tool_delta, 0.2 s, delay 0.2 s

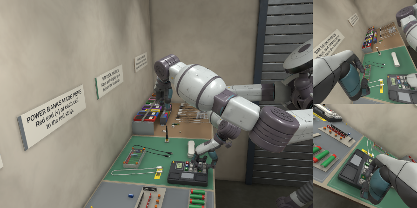R 216 728 1123, 1 100 0, -96 0 27, 7, tips 24 39 133, 26 79 136, 9 54 88. L 21 390 1101, 0 100 0, 31 0 -95, 10, tips 24 -37 133, 26 -80 136, 9 -55 93. Base. Camera 773, -1 31 95, 100 4 0

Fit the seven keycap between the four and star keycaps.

R426536474500500500499t500500500i500499500m500500504 L500500500t500500500i500500500m500500500 B500500500
